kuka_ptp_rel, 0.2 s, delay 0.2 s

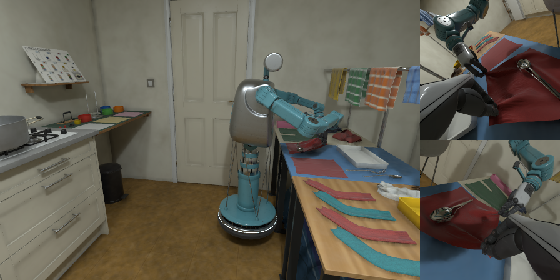R joints 65 33 -64 93 85 -67 -39, 483 -76 861, 0 0 -100, 4 100 0, 0, tips 14 42 124, 23 44 124, 4 51 126. L joints 81 39 -88 97 94 -50 -31, 482 80 868, -1 0 -100, -14 99 0, 0, tips 13 -39 126, 17 -51 126, 4 -49 126. Torso joints 278. Base. Camera 2 -1649 1322, -18 94 -29, 98 18 0

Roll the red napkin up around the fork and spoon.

R: PTP_REL {A1 -0.58, A2 -2.13, A3 -0.07, A4 -5.49, A5 0.40, A6 0.82, A7 -4.10}
L: PTP_REL {A1 -2.13, A2 -2.21, A3 0.49, A4 -5.28, A5 0.99, A6 0.50, A7 -4.28}
